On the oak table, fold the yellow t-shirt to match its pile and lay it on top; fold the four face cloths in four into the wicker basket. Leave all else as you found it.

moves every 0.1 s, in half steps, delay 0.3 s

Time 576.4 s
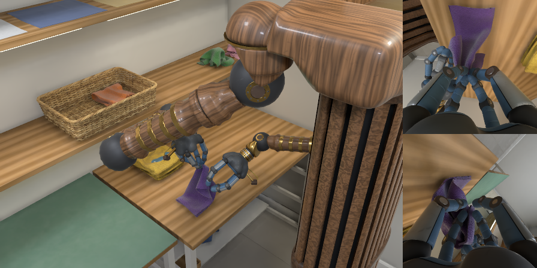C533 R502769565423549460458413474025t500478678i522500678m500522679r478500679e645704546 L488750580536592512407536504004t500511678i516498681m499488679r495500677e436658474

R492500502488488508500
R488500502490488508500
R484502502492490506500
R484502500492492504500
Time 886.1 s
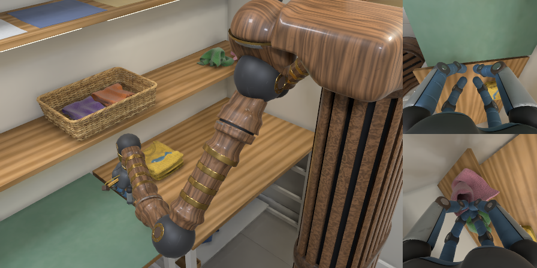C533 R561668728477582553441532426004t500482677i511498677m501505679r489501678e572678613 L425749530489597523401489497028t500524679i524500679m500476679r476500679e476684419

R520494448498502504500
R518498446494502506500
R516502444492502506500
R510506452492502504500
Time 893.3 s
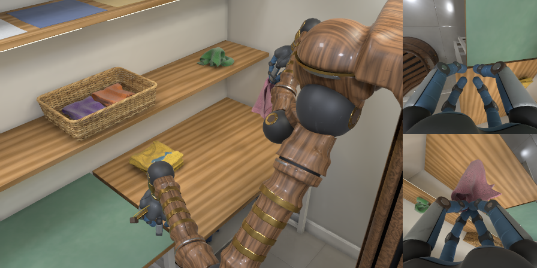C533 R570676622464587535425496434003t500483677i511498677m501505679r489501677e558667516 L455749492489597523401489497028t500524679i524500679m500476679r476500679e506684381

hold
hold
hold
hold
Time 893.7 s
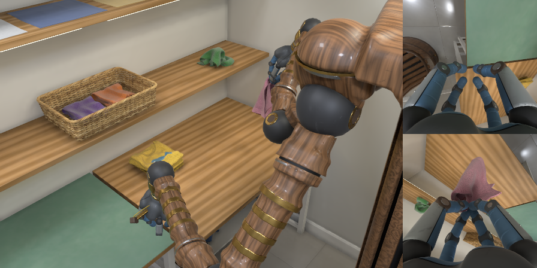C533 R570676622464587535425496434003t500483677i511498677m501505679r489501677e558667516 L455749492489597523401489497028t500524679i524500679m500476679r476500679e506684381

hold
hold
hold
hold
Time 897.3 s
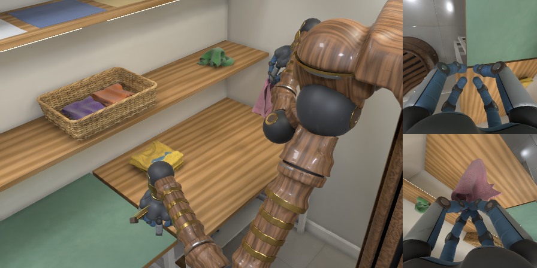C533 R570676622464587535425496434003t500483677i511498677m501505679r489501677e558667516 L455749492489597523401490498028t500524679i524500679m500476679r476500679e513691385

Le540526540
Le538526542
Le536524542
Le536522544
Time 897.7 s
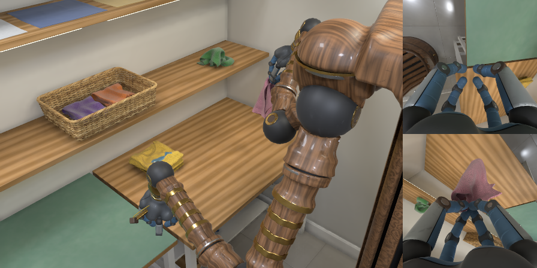C533 R570676622464587535425496434003t500483677i511498677m501505679r489501677e558667516 L455749492489597524401490498028t500524679i524500679m500476679r476500679e523698392

Le536520546
Le536518546
Le534516548
Le532514548
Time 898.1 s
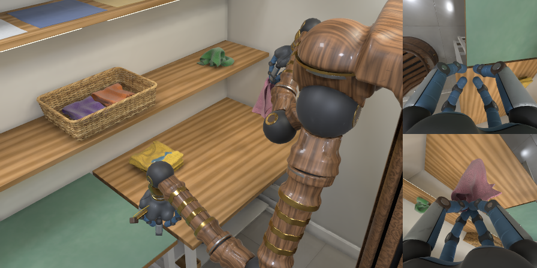C533 R570676622464587535425496434003t500483677i511498677m501505679r489501677e558667516 L455749492489597524401490498028t500524679i524500679m500476679r476500679e532703401

Le532512550
Le530510550
Le528508548
Le524506544
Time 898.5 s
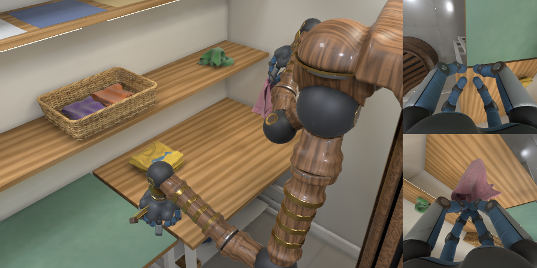C533 R570676622464587535425496434003t500483677i511498677m501505679r489501677e558667516 L455749492489597524401490498028t500524679i524500679m500476679r476500679e540707411

L504498498e520504538
Le514502528
hold
Le504500508
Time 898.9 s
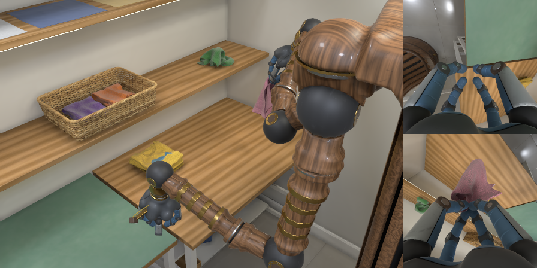C533 R570677622464587535425496434003t500483677i511498677m501505679r489501677e558667516 L455749492489597524401490498028t500524679i524500679m500476679r476500679e547709422

hold
hold
hold
Le498500502
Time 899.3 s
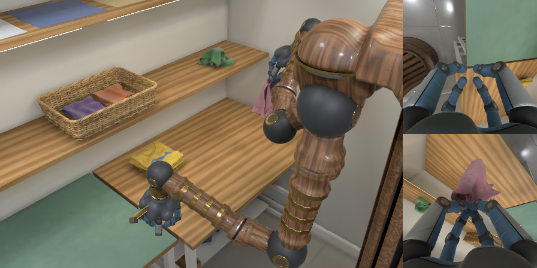C533 R570676622464586535425496434003t500483677i511498677m501505679r489501677e558667516 L455749492489597524401490498028t500524679i524500679m500476679r476500679e551709427

hold
hold
hold
hold
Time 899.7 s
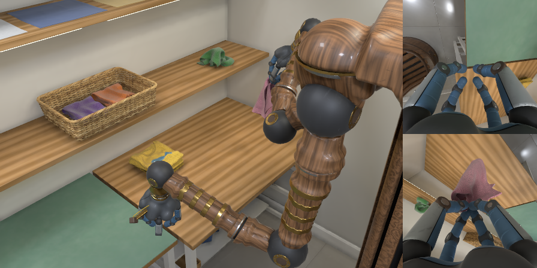C533 R570677622464587535425496434003t500483677i511498677m501505679r489501677e558667516 L455749492489597523401489497028t500524679i524500679m500476679r476500679e551709428

hold
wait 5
R498500496 L510496506504498498500t500502500i502500500m500498500r498500500
R490502494 L516494516508496498500t500505500i505500500m500495500r495500500
R486502494 L518494520512494498500e510500504
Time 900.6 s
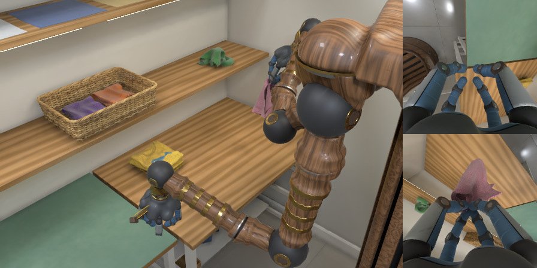C533 R570677622464587535425496434003t500483677i511498677m501505679r489501677e558667516 L455749492489597523401489497028t500524679i524500679m500476679r476500679e552709429

R486504492498500502500 L518492522512492496500
R484504492 L524492528516490494500
R482504492500502502500 L528490534520490492500
R482504490500502502500 L530490534520490494500
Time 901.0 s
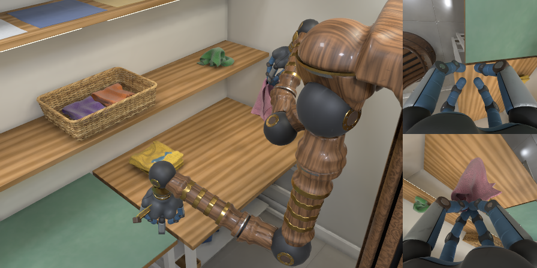C533 R567677621464587535425496434003t500483677i511498677m501505679r489501677e558668513 L457748495490596527401491495037t500528679i528500679m500472679r472500679e554709430

R482504490e496494480 L526490530518490494500
R480504490498500502500 L526490530516490494500
R476504490 L526490534518490494500
R476506490498502502500 L528490536520490494500
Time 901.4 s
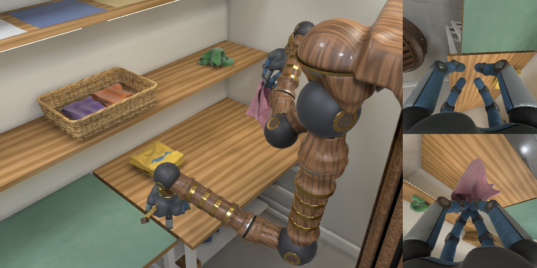C533 R563678619463586535425494434003t500483677i511498677m501505679r489501677e558668510 L462746502492592539401497486038t500529679i528500679m500471679r471500679e558709431

R474506488 L530490536520490494500
R474504488500500502500e496494478 L530490536520490494500
R474504488500500504500e496492478 L532490538522490494500
R472506488e498494480 L532488540522488492500
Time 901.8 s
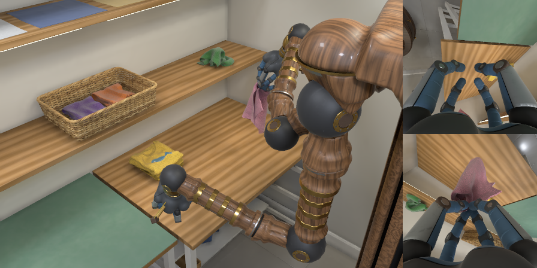C533 R557680617462586534424492435003t500483677i511498677m501505679r490501677e558667505 L468744510493586551402505479038t500529679i528500679m500471679r471500679e565709433

R472508488498502502500e500496480 L532488540522488492500
R472508488e500496480 L534490542524488492500
R472506486498500502500e500494480 L534490542524488494500
R470506486e500494480 L534490542524488494500
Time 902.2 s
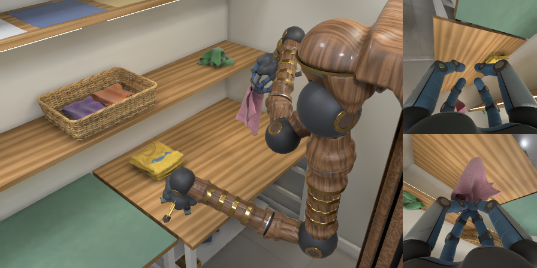C533 R550681614461586533425491435003t500483677i511498677m501505679r490501677e557666500 L474742520493577563405514472038t500529679i528500679m500471679r471500679e573708436

R470506486498502502500 L534488542524488492500
R470506486498502504500 L534488542524488492500e548486526
R470506488 L534490544524486492500
R470506488 L536490544522486492500
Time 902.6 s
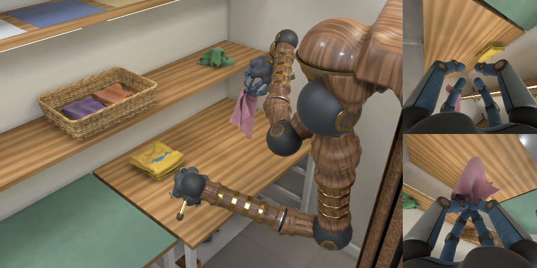C533 R543683611461586532424489436003t500483677i511498677m501505679r490501677e557665495 L481739530491565575409525467038t500529679i528500679m500471679r471500679e584706440

R470506486498500502500 L536488544522488494500
R472506486e496492484 L534488542524488494500e544480524
R472506486500502504500e496490484 L534490540524488492500e544478526
R470506486 L532490540522488492500e540478522
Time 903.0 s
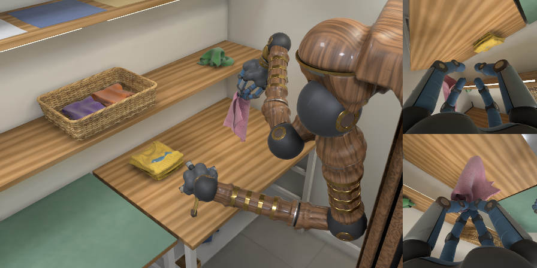C533 R536685609459586532424488436003t500483677i511498677m501505679r490501677e558664491 L488737540486552584415537463038t500529679i528500679m500471679r471500679e595702445

R472506488498500502500 L532490538522488494500e538478522
R474504488498500502500 L532492538520488494500e540472536
R474504488 L530492538520488494500e538466548
R474506488500502502500 L528490536520490494500e532468540
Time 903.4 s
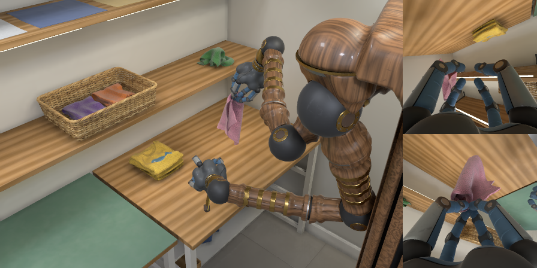C533 R529687606458585531424486437003t500483677i511498677m501505679r490501677e558663487 L495734549481538591420548463038t500529679i528500679m500471679r471500679e605697450

R476506490498502502500 L528492534518490494500e526474528
R478504488498500502500 L528490532518490494500e526472534
R478502488 L528492532518492494500e522474532
R480502490500500502500 L524492530516492496500e516480522
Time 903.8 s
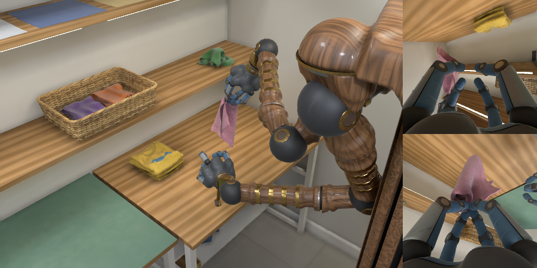C533 R522688604458585531423484438003t500483677i511498677m501505679r490501677e558662484 L501732558475525594426557465038t500529679i528500679m500471679r471500679e614691458

R482504490 L522492526514492496500e514484516
R482504490498502502500 L522492524514492496500
R484502492 L518494522512492496500
R486500492 L518496522512494496500
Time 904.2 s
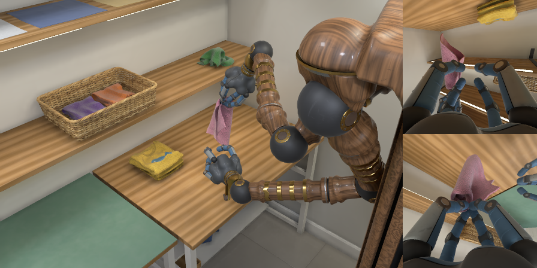C533 R517689602457585530424483438003t500483677i511498677m501505679r490502677e558661482 L506730565470514594431565468038t500529679i528500679m500471679r471500679e619685464

R488502492500500502500 L516496518510496496500
L510496508
L504496500502498500500
hold
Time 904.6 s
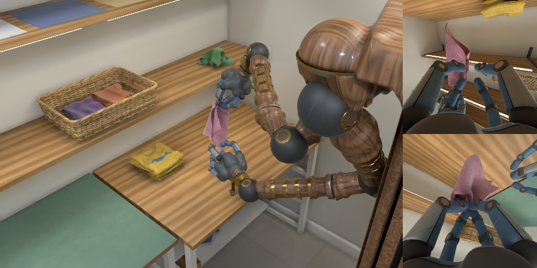C533 R513690600456585530423482438003t500483677i511498677m501505679r490502677e558660481 L510729570465507594435570471038t500529679i528500679m500471679r471500679e622682466

R500498498
hold
Re504508506
Re516528514
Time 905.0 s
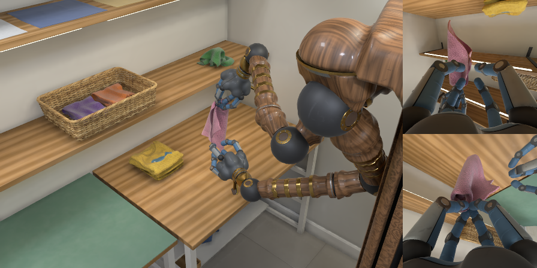C533 R513691600456585529423482438003t500483677i511498677m501505679r490502677e558661480 L510729571464505593435571471038t500529679i528500679m500471679r471500679e622681466

Re524542522
Re528546526
Re530544528
Re530540528
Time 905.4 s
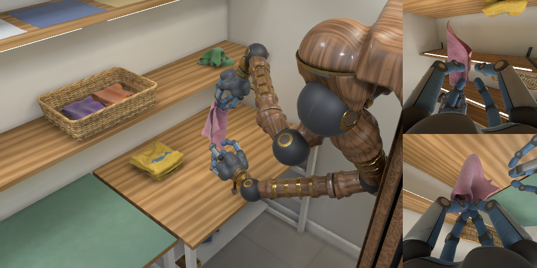C533 R513691600456585530423482438003t500483677i511498677m501505679r490502677e560663481 L510729571464505593435571471038t500529679i528500679m500471679r471500679e622681466

R502498498e528536528
Re518524520
hold
L500498498
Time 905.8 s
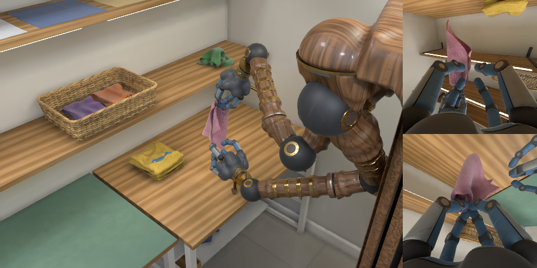C533 R513690600456585530423482439003t500483677i511498677m501505679r490502677e566673487 L510729571464505593435571471038t500529679i528500679m500471679r471500679e622681466

hold
hold
hold
hold
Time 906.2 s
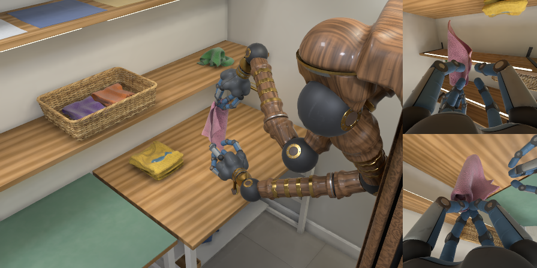C533 R513690600456585529423482438003t500483677i511498677m501505679r490502677e569676489 L510729571464505593435571471038t500529679i528500679m500471679r471500679e622681466

hold
hold
hold
hold
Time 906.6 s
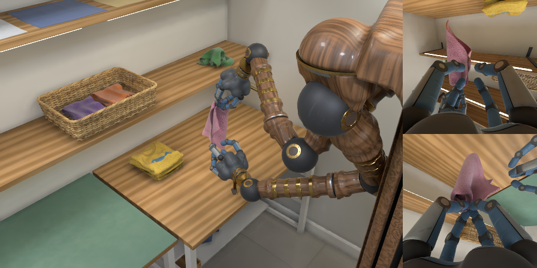C533 R513690600456585529423481438003t500483677i511498677m501505679r490502677e569676489 L510729571464505593435571471038t500529679i528500679m500471679r471500679e622681466

hold
hold
hold
hold
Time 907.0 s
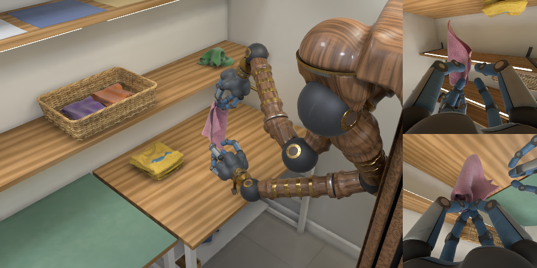C533 R513690600456585529423481438003t500483677i511498677m501505679r490502677e569676489 L510729571464505593435571471038t500529679i528500679m500471679r471500679e622681466

hold
hold
hold
hold
hold
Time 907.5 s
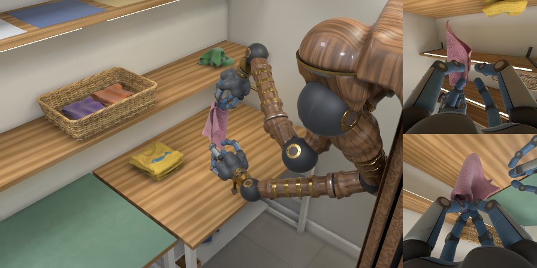C533 R513690600456585529423481438003t500483677i511498677m501505679r490502677e569676489 L510729571464505593435571471038t500529679i528500679m500471679r471500679e622681466

hold
hold
hold
hold
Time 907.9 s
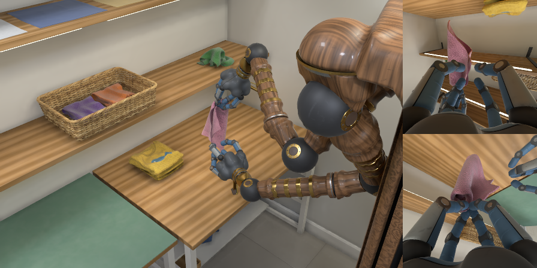C533 R513690600456585529423481438003t500483677i511498677m501505679r490502677e569676489 L510729571464505593435571471038t500529679i528500679m500471679r471500679e622681466

hold
hold
hold
hold
hold
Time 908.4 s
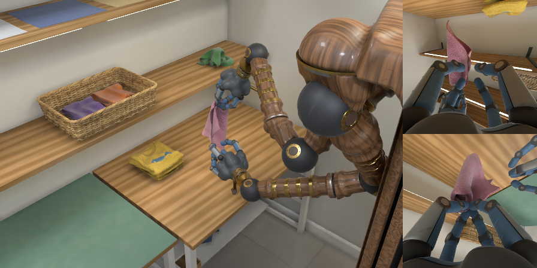C533 R513690600456585529423481438003t500483677i511498677m501505679r490502677e569676489 L510729571464505593435571471038t500529679i528500679m500471679r471500679e622681466

L502498500
R500500502 L502496504500500502500
R498502508 L500494508
R496502512 L500490512498500504500
R496504512 L500490514498500506500
R496504512 L500490516498500506500e496498512
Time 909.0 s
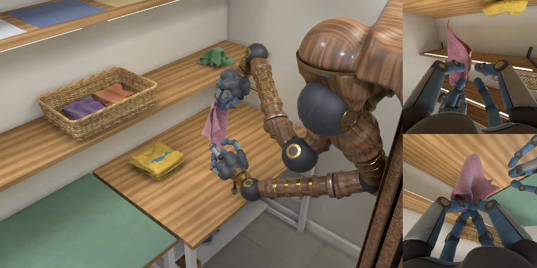C533 R513691600456585529423482438003t500483677i511498677m501505679r490502677e569676489 L510728572464505593435570471038t500529679i528500679m500471679r471500679e622681467

R496504514 L500488518498500506500e496496514
R494504516 L502486520498500506500e496498512
R494506518 L500486520498500506500e494498510
R494506518 L500484520496500508500
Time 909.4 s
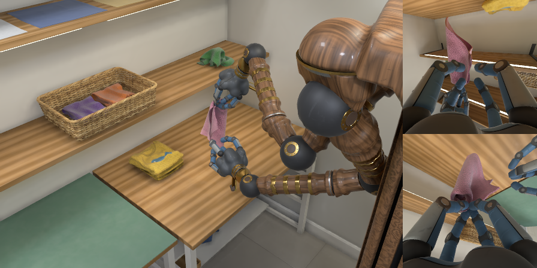C533 R512692604456585529423482438003t500483677i511498677m501505679r490502677e568676492 L510727575464505593432567470038t500529679i528500679m500471679r471500679e622681468

R494504518 L500484520496500508500
R492506518 L500486520498500506500e490508502
R492506518 L500486520498500506500e488514492
R494504516 L500486518498500508500e486516488
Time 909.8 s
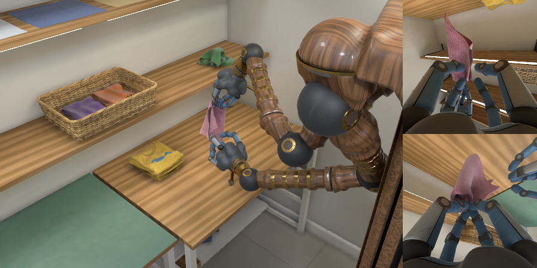C533 R510694608456585529423481438003t500483677i511498677m501505679r490502677e566675495 L510724580464505593429563469038t500529679i528500679m500471679r471500679e621680470

R494504514 L500486518498500508500e486514490
R496504514 L500488516498500506500e486514490
R496504512 L500490514498500504500e486516488
R496502510 L502490512498500504500e484516486
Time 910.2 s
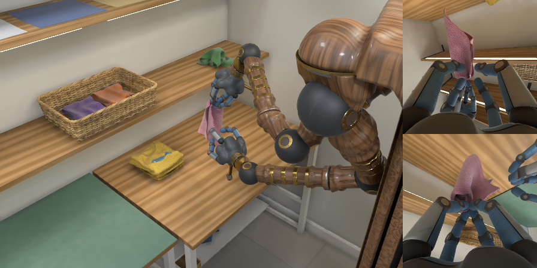C533 R508695613456585529424481438003t500483677i511498677m501505679r490502677e565674498 L509721585464505593426559467038t500529679i528500679m500471679r471500679e620682468

R498500508 L502492508500500504500e486514488
R500500502 L500494504e490508494
hold
hold
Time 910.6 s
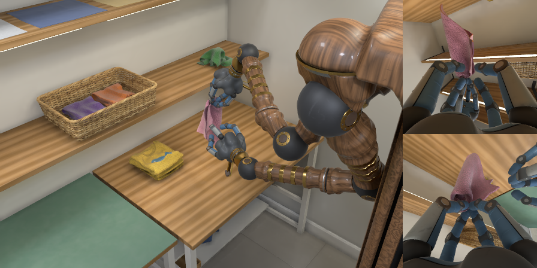C533 R507697616456585529423482438003t500483677i511498677m501505679r490502677e564673501 L509719589463506593424555466038t500529679i528500679m500471679r471500679e617686465

hold
hold
hold
R500496496
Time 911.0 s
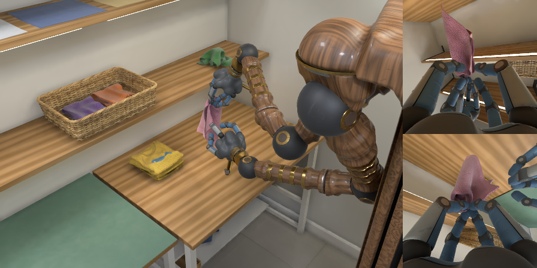C533 R507697616456585529423481438003t500483677i511498677m501505679r490502677e564673501 L509718590463505593423554467038t500529679i528500679m500471679r471500679e616687464

R498496496 L500498496
hold
R500498496
hold
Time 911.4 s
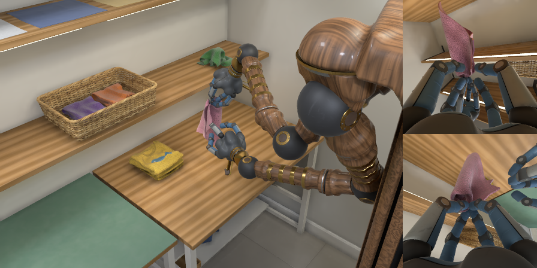C533 R507697616456585529423481438003t500483677i511498677m501505679r490502677e564673501 L509718590463505593423554467038t500529679i528500679m500471679r471500679e616687464

hold
R502498498
Le482524472
Le464544444
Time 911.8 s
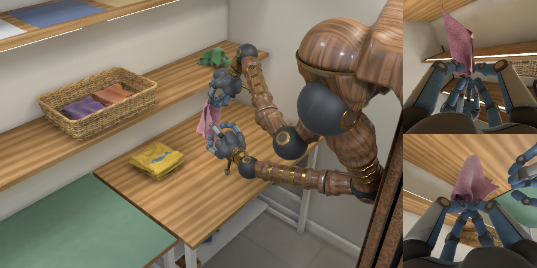C533 R506697616456585529423481438003t500483677i511498677m501505679r490502677e564673501 L509718589463505593423554467038t500529679i528500679m500471679r471500679e616687464

L500498496e452548434
L500498496500500500500e448544438
Le446540442
Le444536446
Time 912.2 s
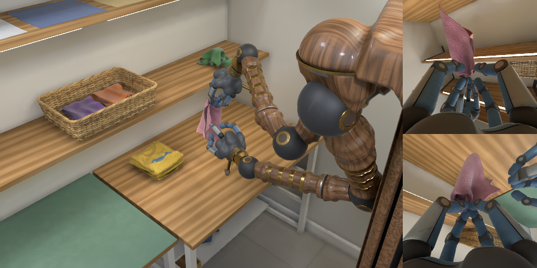C533 R506697616456585529423481438003t500483677i511498677m501505679r490502677e564673501 L509718590463505593423554467038t500529679i528500679m500471679r471500679e613691458

Le444532452
Le444528458
Le448522464
Le452518470
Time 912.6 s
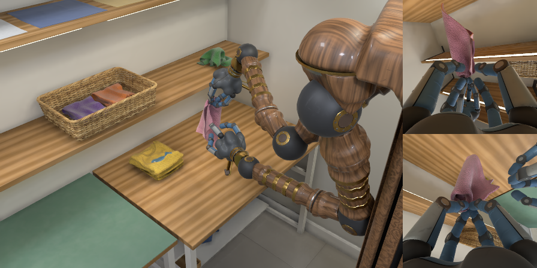C533 R506697616456585529423482438003t500483677i511498677m501505679r490502677e564673501 L509718589463505593423554466038t500529679i528500679m500471679r471500679e602700445

Le458514476
Le462512480
Le466508484
Le472508488
